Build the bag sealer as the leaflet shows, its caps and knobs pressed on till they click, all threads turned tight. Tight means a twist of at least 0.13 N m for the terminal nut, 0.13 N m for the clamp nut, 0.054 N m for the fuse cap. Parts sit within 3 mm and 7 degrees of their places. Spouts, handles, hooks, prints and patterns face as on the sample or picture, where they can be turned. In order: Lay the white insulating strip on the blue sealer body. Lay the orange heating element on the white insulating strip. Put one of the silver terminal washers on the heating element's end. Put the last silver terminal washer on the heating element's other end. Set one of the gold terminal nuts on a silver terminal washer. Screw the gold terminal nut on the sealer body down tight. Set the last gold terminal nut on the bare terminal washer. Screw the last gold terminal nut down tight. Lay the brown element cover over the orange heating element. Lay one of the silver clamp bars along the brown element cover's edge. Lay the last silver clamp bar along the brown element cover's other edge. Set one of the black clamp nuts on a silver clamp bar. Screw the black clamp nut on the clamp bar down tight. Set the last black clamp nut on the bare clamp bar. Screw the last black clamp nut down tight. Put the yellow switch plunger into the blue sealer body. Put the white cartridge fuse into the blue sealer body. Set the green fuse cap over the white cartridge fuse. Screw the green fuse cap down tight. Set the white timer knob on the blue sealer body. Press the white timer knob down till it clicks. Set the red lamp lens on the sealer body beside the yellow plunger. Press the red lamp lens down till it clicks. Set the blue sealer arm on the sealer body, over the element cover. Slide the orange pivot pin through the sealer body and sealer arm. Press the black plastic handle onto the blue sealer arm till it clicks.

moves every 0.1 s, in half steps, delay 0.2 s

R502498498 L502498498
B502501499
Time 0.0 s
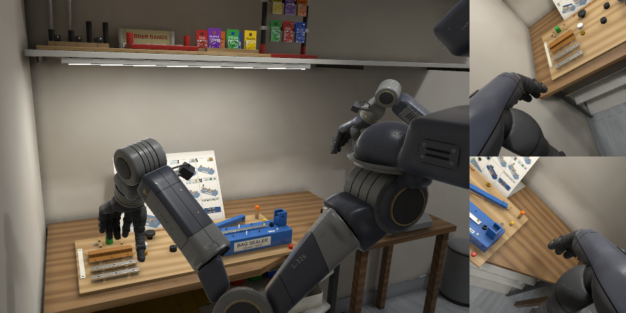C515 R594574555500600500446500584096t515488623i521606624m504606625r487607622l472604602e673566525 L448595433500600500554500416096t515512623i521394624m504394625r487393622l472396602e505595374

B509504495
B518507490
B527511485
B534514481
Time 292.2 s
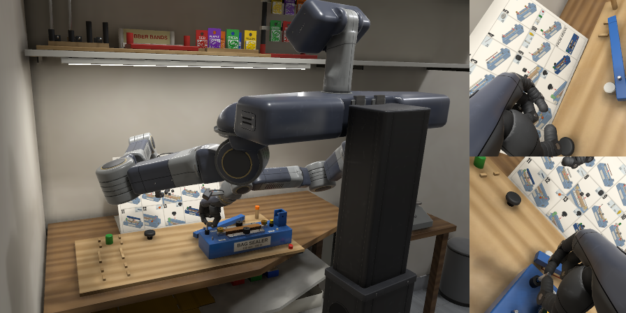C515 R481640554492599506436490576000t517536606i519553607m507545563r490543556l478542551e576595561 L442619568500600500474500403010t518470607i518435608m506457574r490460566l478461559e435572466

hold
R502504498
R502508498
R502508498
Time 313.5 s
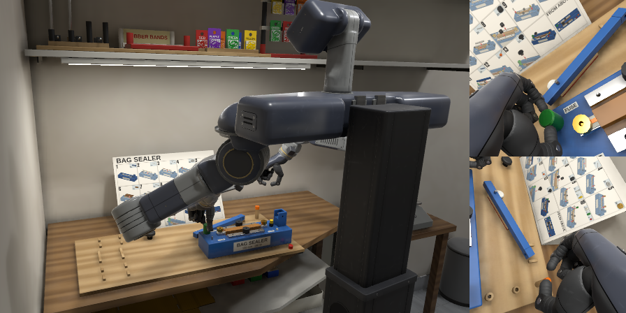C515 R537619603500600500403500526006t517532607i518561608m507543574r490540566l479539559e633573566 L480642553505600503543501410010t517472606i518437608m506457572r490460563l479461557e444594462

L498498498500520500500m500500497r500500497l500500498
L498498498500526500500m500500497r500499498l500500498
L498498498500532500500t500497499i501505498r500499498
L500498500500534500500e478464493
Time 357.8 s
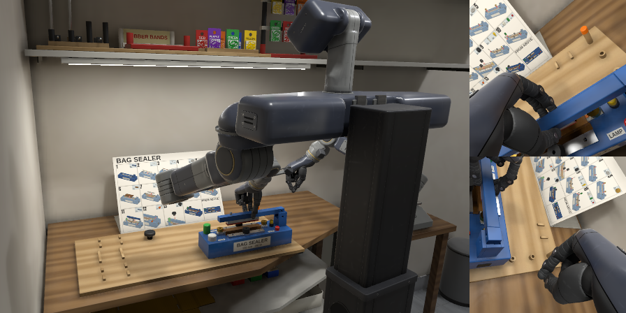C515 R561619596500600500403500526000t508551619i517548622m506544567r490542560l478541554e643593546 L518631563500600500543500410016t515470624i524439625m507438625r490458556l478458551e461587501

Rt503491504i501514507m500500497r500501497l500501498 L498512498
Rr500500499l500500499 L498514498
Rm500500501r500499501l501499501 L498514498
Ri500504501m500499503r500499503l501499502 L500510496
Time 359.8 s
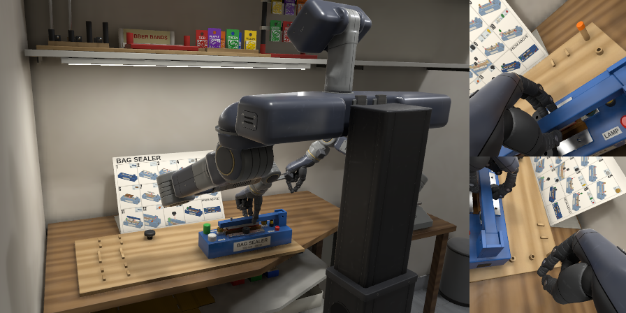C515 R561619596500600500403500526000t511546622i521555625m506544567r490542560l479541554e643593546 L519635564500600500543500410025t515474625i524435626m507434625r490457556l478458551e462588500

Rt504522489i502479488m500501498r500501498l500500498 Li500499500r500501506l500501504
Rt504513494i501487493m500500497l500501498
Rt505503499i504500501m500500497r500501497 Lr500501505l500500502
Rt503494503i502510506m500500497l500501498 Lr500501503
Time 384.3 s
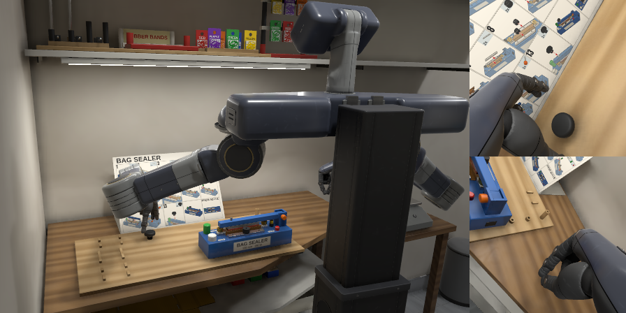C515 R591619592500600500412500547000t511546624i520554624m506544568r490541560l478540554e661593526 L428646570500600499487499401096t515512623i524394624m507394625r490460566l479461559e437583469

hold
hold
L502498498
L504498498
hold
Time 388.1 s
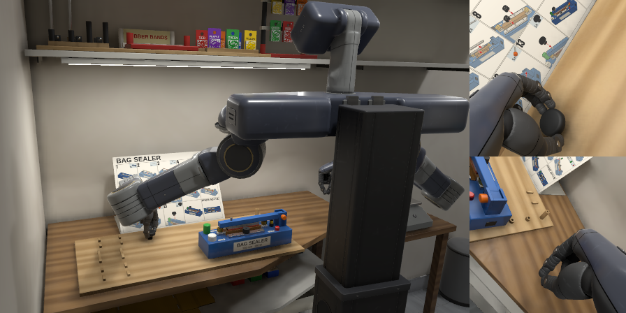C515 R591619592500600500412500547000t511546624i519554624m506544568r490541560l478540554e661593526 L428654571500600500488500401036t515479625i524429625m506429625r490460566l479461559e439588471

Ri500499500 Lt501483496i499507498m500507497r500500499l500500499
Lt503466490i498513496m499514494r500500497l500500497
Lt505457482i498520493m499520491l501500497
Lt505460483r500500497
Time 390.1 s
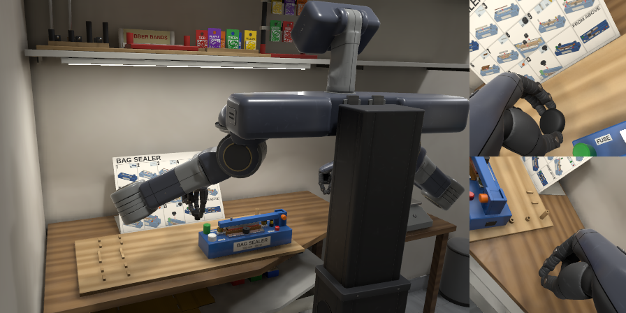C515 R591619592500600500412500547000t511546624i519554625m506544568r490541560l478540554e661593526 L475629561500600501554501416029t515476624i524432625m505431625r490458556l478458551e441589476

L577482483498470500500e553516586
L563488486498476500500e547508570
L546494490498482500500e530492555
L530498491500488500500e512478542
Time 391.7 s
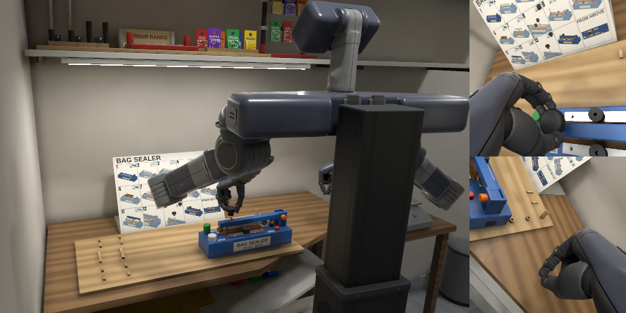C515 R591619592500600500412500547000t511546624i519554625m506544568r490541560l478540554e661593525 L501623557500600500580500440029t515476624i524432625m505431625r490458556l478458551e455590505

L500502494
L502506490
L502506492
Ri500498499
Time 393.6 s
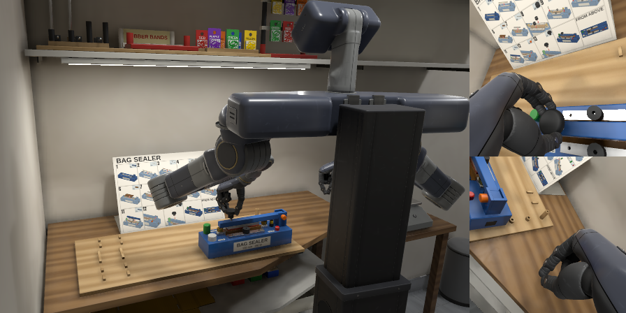C515 R591619592500600500412500547000t511546624i519554624m506544568r490541560l478540554e661593525 L501625556500600501580501440030t514476624i523432625m505431625r490457556l478458551e455591504

L498516498
Rt502501500
Lt506460483i498521493
hold
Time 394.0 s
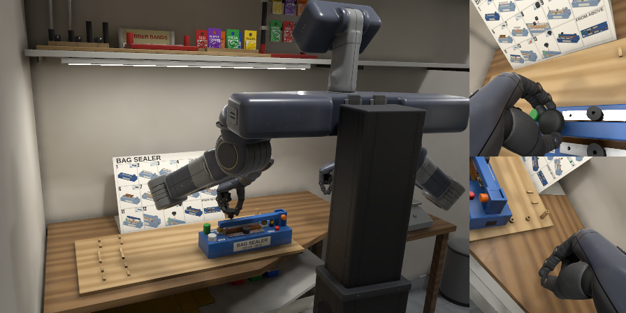C515 R591619592500600500412499547000t511546624i519554624m506544568r490541560l478540554e661593526 L501625556500600501580501440030t514476624i523432625m505431625r490457556l478458551e455591504

hold
L500508498
L502500498
L502502498
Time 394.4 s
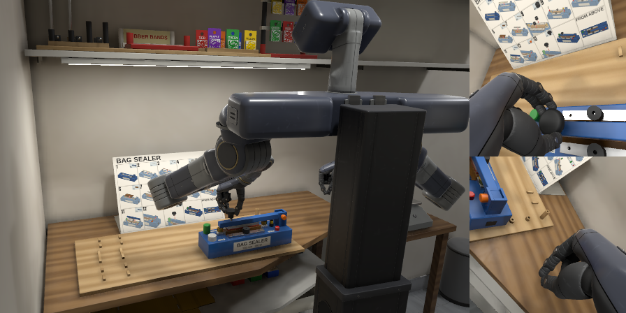C515 R591619592500600500412500547000t511545624i519554624m506544568r490541560l478540554e660593526 L501625556500600501580501440029t514476624i524432625m506431625r490457556l478458551e455591504

L500506496
L500510496
L500512496
L500514496
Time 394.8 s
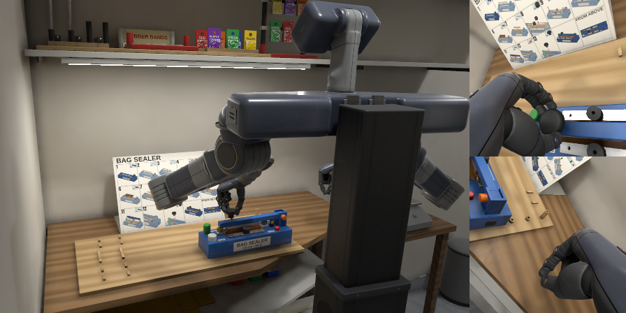C515 R591619592500600500412500547000t511545624i519554624m506544568r490541560l478540554e661593526 L501625556500600500580500440029t514476624i524432625m506431625r490457556l478458551e456591504

L500518498
hold
hold
L500508496
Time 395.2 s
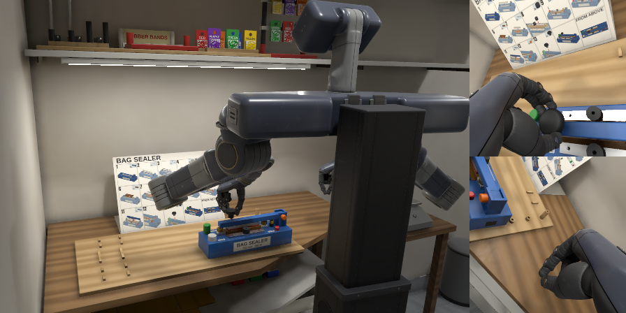C515 R591619592500600500412500547000t511545624i519554624m506544568r490541560l478540554e661593526 L501625556500600501580501440029t514476624i524432625m506431625r490457556l478458551e456592504

L502500494
L504502496
L506504498
L502506498e498496502
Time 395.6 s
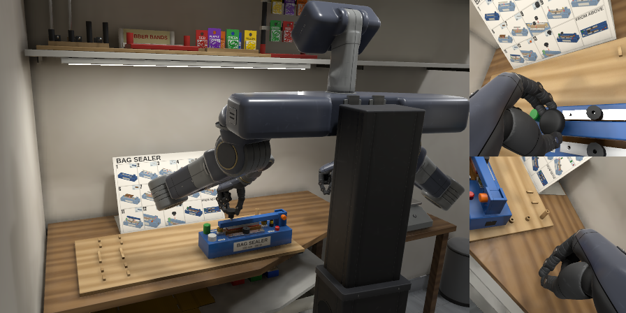C515 R591619593500600500412500547000t511545624i519554624m506544568r490541560l478540554e661593526 L501625556500600500580500440029t514476624i524432625m506431625r490457556l478458551e456592504

L498506500
L496506498
L494506498
L494506494
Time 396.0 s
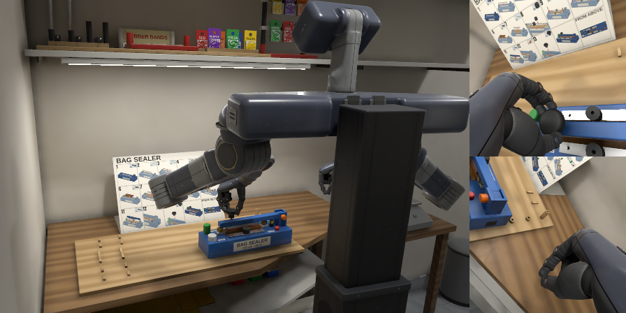C515 R591619592500600500412500547000t511545624i519554624m506544568r490541560l478540554e661593526 L501625557500600500580501440029t514476624i524432625m506431625r490457556l478458551e456591505

L496506492
L498506492
L500506492
Rt502502500 L504506492
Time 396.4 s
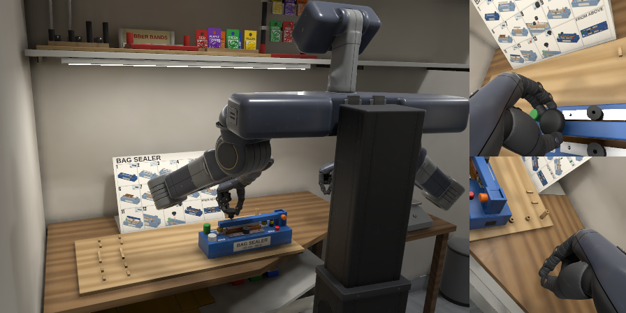C515 R591619592500600500412500547000t511545624i519554624m506544568r490541560l478540554e661593526 L501625556500600501580500440029t515476624i525432625m506431625r490457556l478458551e455591504

L506506496
L504508500
Rt502502499 L502508502
L500506498
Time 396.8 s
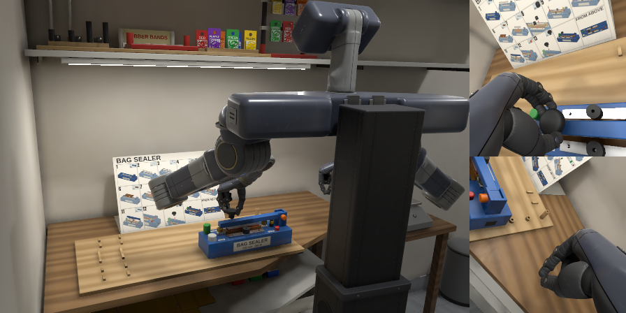C515 R591619592500600500412500547000t511545624i519554624m506544568r490541560l478540554e661593526 L502625556500600501580501441029t515476624i525432625m506431625r490457556l478458551e456591505

L498506496
L498510496
L500512496
L500514496
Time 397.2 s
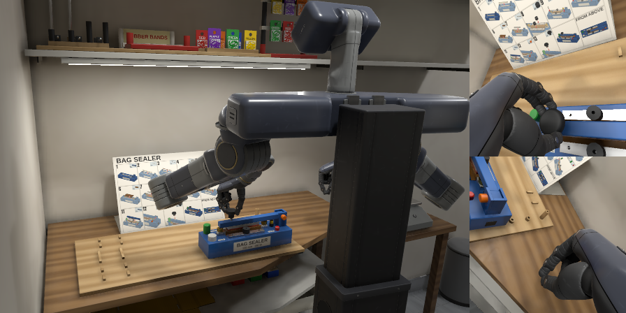C515 R591619592500600500412500547000t511545624i519554624m506544568r490541560l478540554e661593526 L501625556500600501580501440029t515476624i524432625m506431625r490457556l478458551e456591505

L500518496
hold
hold
L500508496
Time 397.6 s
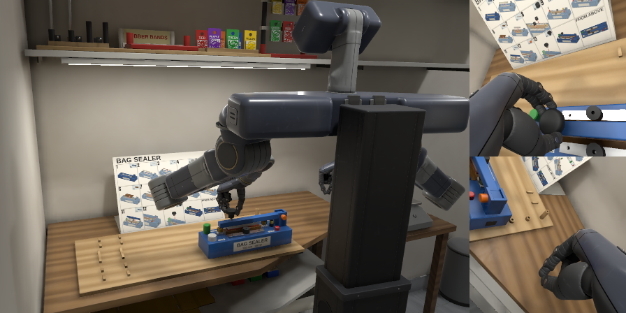C515 R591619592500600500412500547000t511545624i519554624m506544568r490541560l478540554e661593526 L501625556500600501580501440029t515476624i525432625m506431625r490457556l478458551e456592504

L502500494
L504502496
L506504498
L504504500
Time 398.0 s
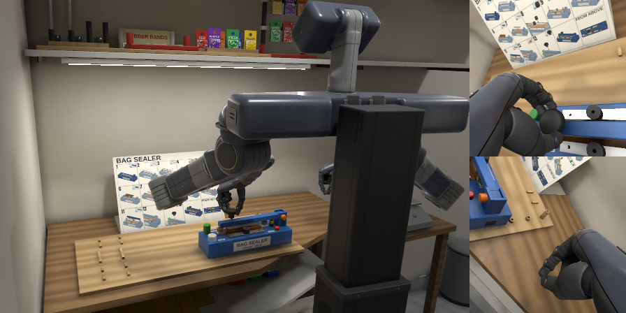C515 R591619593500600500412500547000t511545624i519554624m506544568r490541560l478540554e661593526 L501625556500600500580500440029t515476624i524432625m506431625r490457556l478458551e456592505

L498504502
L494504500
L490506496
L492506492
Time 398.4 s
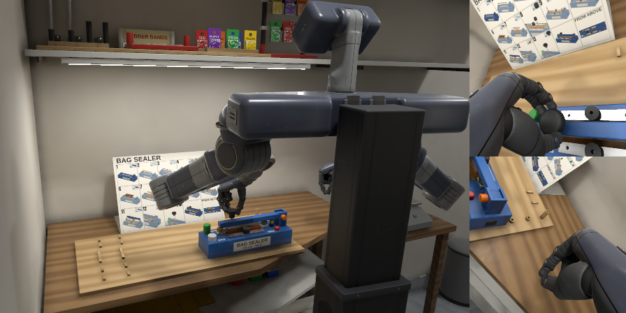C515 R591619592500600500412500547000t511545624i519554624m506544568r490541560l478540554e661593526 L502625557500600500580500440029t515476624i524432625m506431625r490457556l478458551e456592505

L494506488e494496496
L500506488
L504506490
L506506492
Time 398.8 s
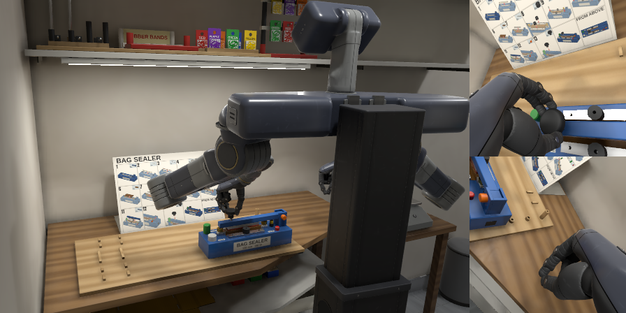C515 R591619592500600500412500547000t511545624i519554624m506544568r490541560l478540554e661593526 L501625556500600501580501440029t515476624i525432625m506431625r490457556l478458551e455591504

L508506496
L506506502
L504504506
L500500502
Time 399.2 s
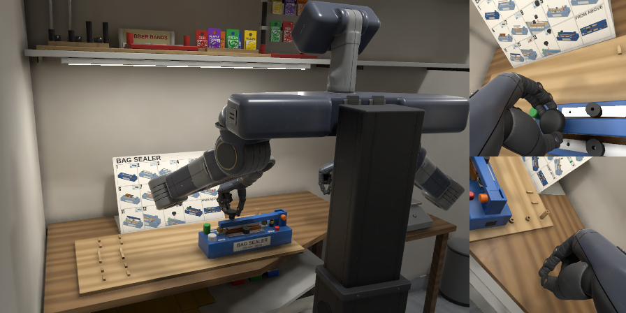C515 R591619592500600500412500547000t511545624i519554624m506544568r490541560l478540554e661593526 L502626555500600500580500440029t515476624i525432625m506431625r490457556l478458551e456591505

L496498496
L496502496
L498506498
L498506498
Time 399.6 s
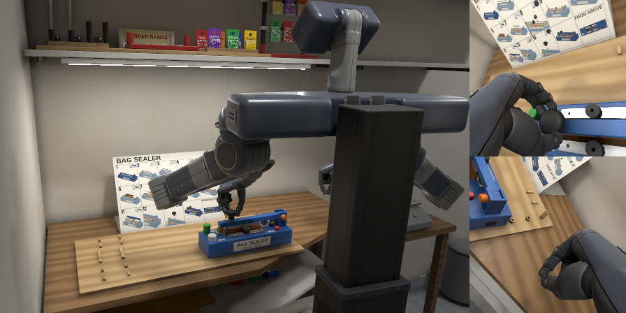C515 R591619592500600500412500547000t511545624i519554624m506544568r490541560l478540554e661593526 L502626556500600500580500440029t514476624i525432625m506431625r490457556l478458551e456592505

L498506498
hold
hold
L500502498
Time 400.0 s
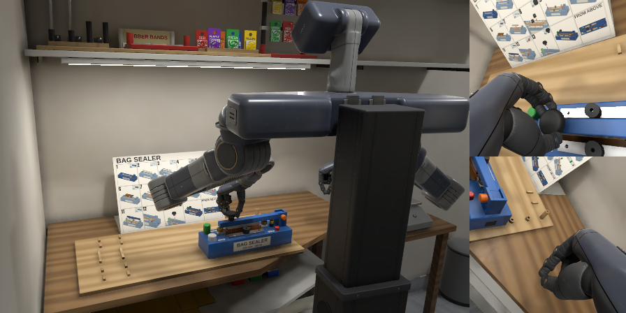C515 R591619592500600500412500547000t511545624i519554624m506544568r490541560l478540554e661593526 L501627556500600500580500440029t514476624i525432625m506431625r490457556l478458551e456592504

hold
Ri501499500
L500500496
hold
L500508496
L500516496
L500520496
Ri499498499 L500526496
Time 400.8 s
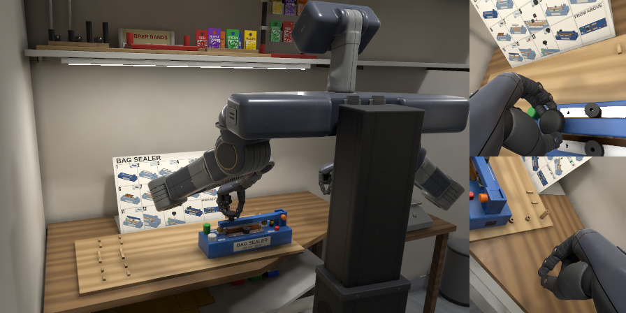C515 R591619592500600500412500547000t511546623i520554625m506544568r490541560l478540554e661593526 L501627556500600501580501440029t514476624i525432625m506431625r490457556l478458551e456592504

L500530498
L500534498
hold
hold
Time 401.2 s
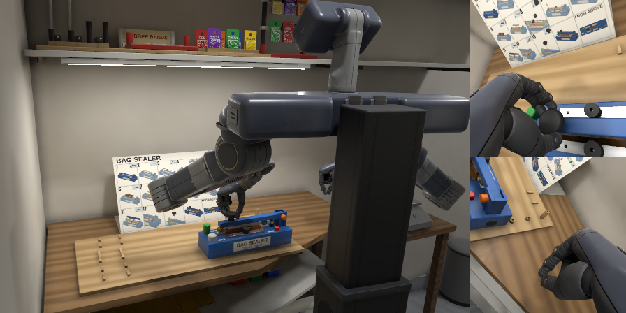C515 R591619592500600501412499547000t511546623i519554624m506544568r490541560l478540554e661593526 L501628556500600502580501441029t514476624i525433625m505432625r490457556l478458551e456593503

L502522496
L502512496
L502504496e500496504
L502496496e498492504
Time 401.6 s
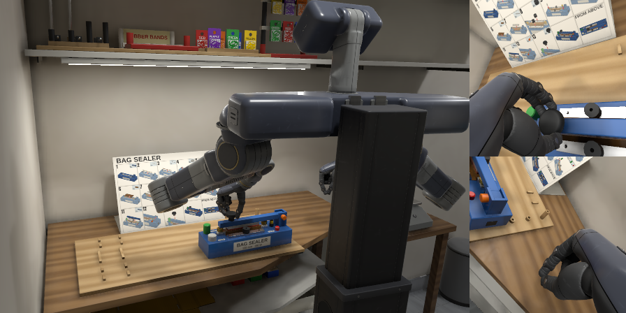C515 R591619592500600500412499547000t511545624i519554624m506544568r490541560l478540554e660593526 L501628556500600502580501441029t514476624i525433625m505432624r490457556l478458551e456593503

L502496496e500496502
Le500498502
hold
Ri500499500
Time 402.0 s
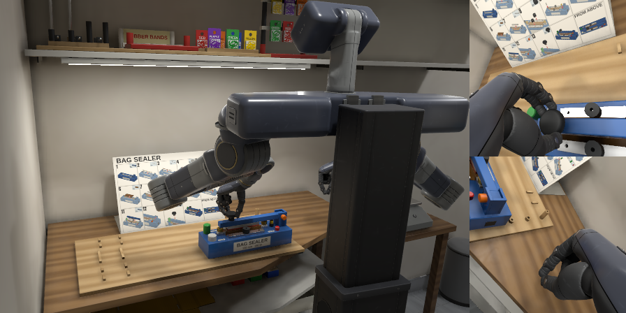C515 R591619593500600500412500547000t511545624i519554624m506544568r490541560l478540554e661593526 L501627556500600500580500440029t514476624i525433625m505432625r490457556l478458551e456592504

Lt504465486i497517494m500517493
Lt501484496i499507498m500508497
Lt500501500i500499500m500499500
L500498498t500502500i500498500m500498500
Lt500503500i500497500m500498500
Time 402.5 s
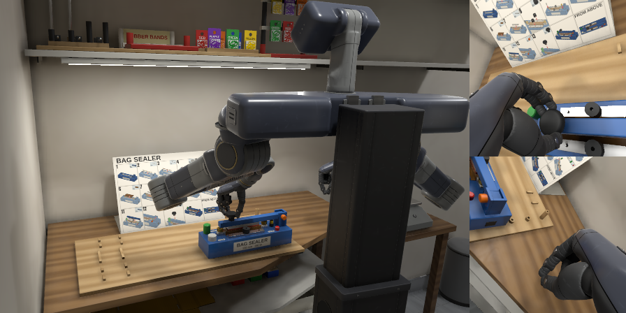C515 R591619592500600500412500547000t511545624i519554625m506544568r490541560l478540554e661593526 L502627556500600500580500440030t514477624i525432625m505431625r490457556l478458551e456592504

Lt500503500i500497500m500497500
Lt501509500i500491500m500490500r500502503l500501501
Lt501507500i499493500m501491500r500503504l501503503
Ri500498499 Lt501504500m501496500r500502507l501502505
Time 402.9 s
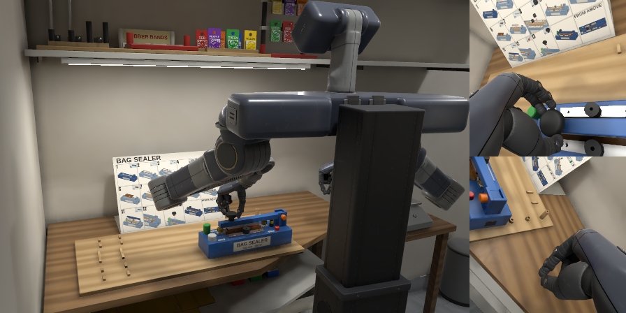C515 R591619592500600500412500547000t511545624i519554625m506544568r490541560l478540554e661593526 L502627556500600500580500440038t514480624i525428625m505427625r490457556l478458551e456592504

Ll500501503
Lt500499500r500500504l500500502
Ll500500502
Lr500500502
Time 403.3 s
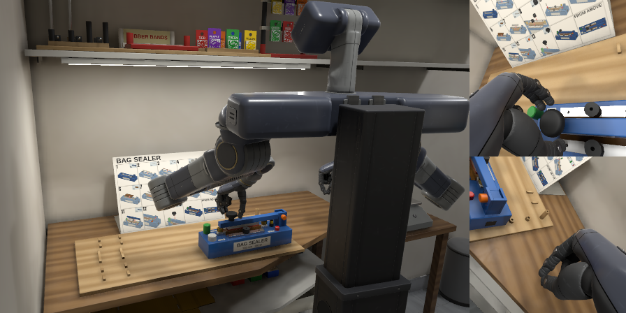C515 R591619592500600500412500547000t511545624i519554624m506544568r490541560l478540554e661593526 L502627556500600500580500440050t515486624i524422625m506421625r490460563l478461556e456592504

Lr500500502
Ll500500502
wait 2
L496500500
L492500504
L492500504
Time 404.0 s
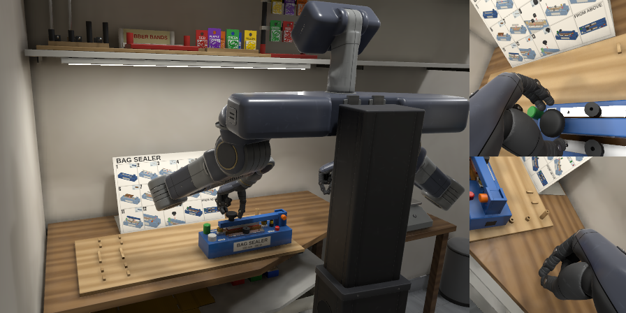C515 R591619592500600500412500547000t511545624i519554624m506544568r490541560l478540554e661593526 L502627556500600500580500440049t515485624i524422625m506421625r490460566l478461559e456592504

L494500502
hold
hold
hold
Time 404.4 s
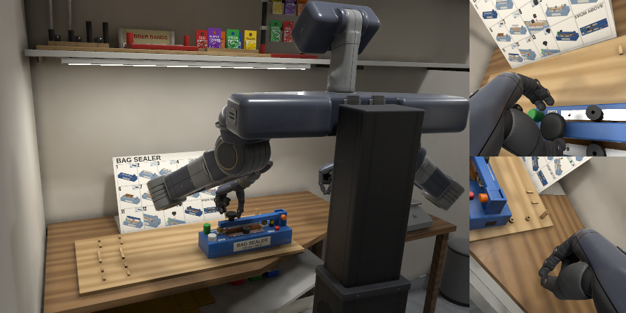C515 R591619592500600500412500547000t511545624i519554624m506544568r490541560l478540554e661593526 L500627557500600500580500440049t515485624i524422625m506421625r490460566l478461559e455592503

L498500500
Lt500499500
L498498500
hold
Ri500499500
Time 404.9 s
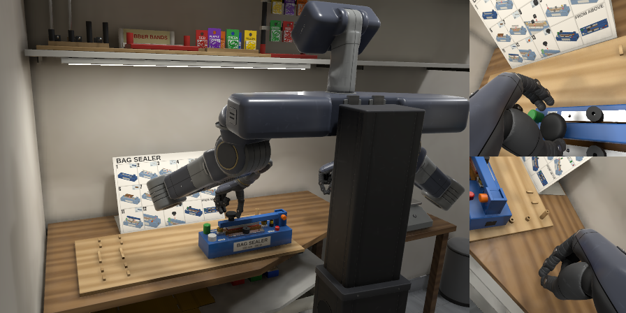C515 R591619592500600500412500547000t511545624i519554624m506544568r490541560l478540554e661593526 L500627557500600500580500440049t515485624i524422625m506421625r490460566l478461559e455592503

hold
hold
L502498494
L504494492t500498500
L502478492t500499500
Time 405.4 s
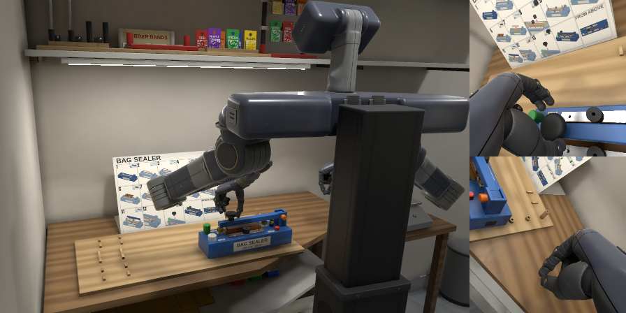C515 R591619592500600500412500547000t511545624i519554625m506544568r490541560l478540554e661593526 L500627557500600500580500440049t515485624i524422625m506421625r490460566l478461559e455592504

L496460488e487466516
L487448467t500501500e460428512
Ri500498499 L476446447e448406500
L472452439e448412486
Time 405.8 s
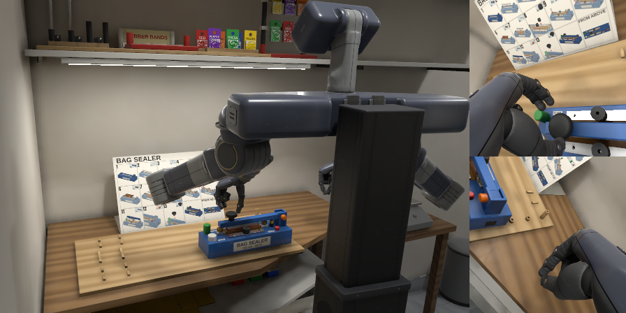C515 R591619592500600500412500547000t511545624i519554625m506544568r490541560l478540554e661593526 L500621555500600500580500440048t515484624i524422625m506421625r490460566l478461559e454588505

L474460439e459428478
L478468449e471448477
L484476459e475462477
L487486469e481472479
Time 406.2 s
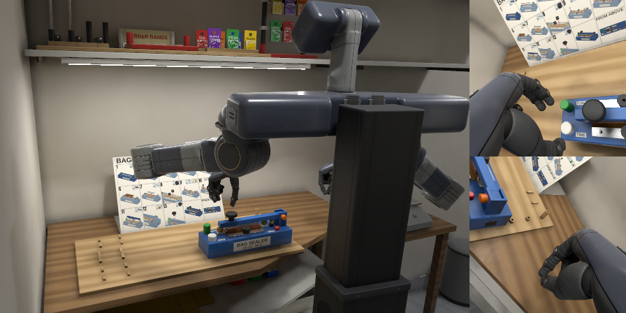C515 R591619592500600500412500547000t511545624i519554624m506544568r490541560l478540554e661593525 L494611542500600501580501440048t515485624i524422625m506421625r490460566l478461559e444570503

L491494478e489478486
Le494490494
L498500494
hold
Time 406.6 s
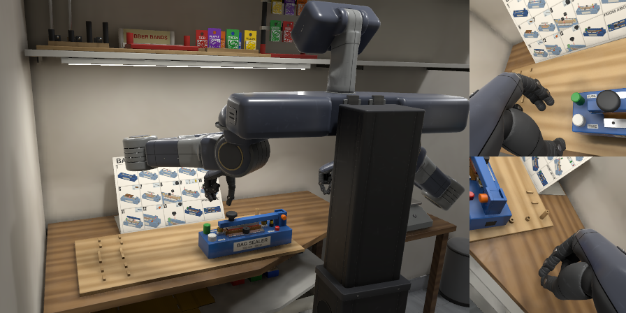C515 R591619592500600500412500547000t511545624i519554624m506544568r490541560l478540554e661593526 L492608536500600500580500440048t515485624i524422625m506421625r490460566l478461559e440563499

L500500498
Rt502501500i501499500
Rt501496501i500502500m500500502r500500502l501500501
Rt501486502i499509501m500500504r500499504l501499504
Rt501480501i498514501m500500506r500499505
Rt501483500i498513500r500498503l500499504
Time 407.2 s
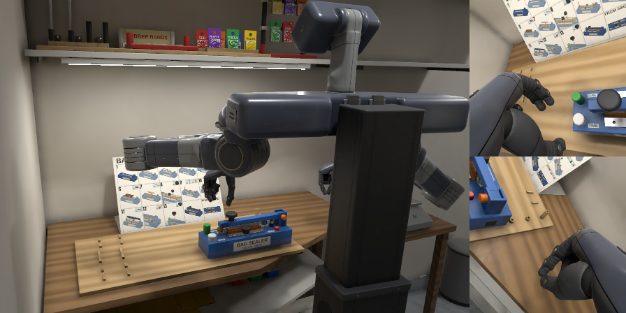C515 R591619592500600500412500547000t511543624i520555625m506544569r490541561l479540555e661593526 L492609536500600500580500440048t515485624i524422625m506421625r490460566l478461559e439563498

Rr500500502l500500502
Rt501496500i498503500
Rt501499500
Rt502499500
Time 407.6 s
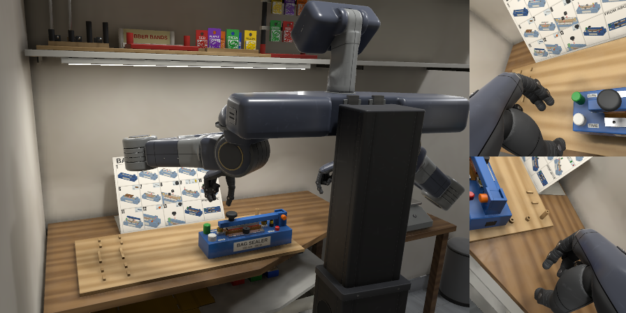C515 R591619592500600500412500547016t512525625i517569625m506544574r490540565l479539559e661593526 L492609536500600500580500440048t515485624i524422625m506421625r490460566l478461559e440563498

hold
Rt501500500
Rt501500500i499500500
hold
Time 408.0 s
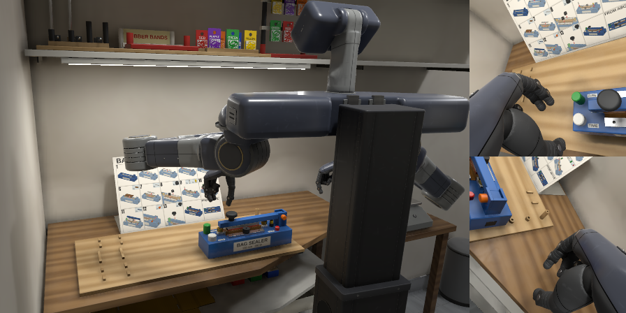C515 R591619592500600500412500547018t514524625i516570625m506544574r490540566l479539560e661593526 L492609536500600500580500440048t515485624i524422625m506421625r490460566l478461559e440563498

hold
hold
hold
hold
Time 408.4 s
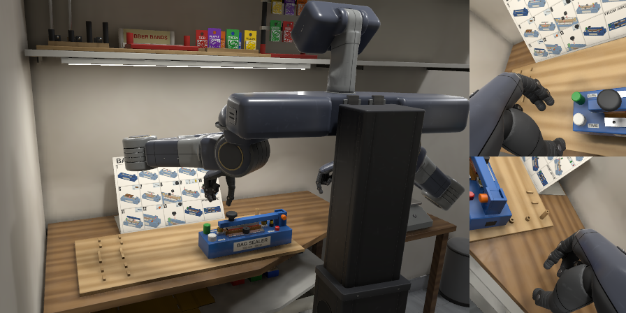C515 R591619592500600500412500547018t515524625i515570625m506544574r490540566l479539560e661593526 L492609536500600500580500440048t515485624i524422625m506421625r490460566l478461559e440563498

done
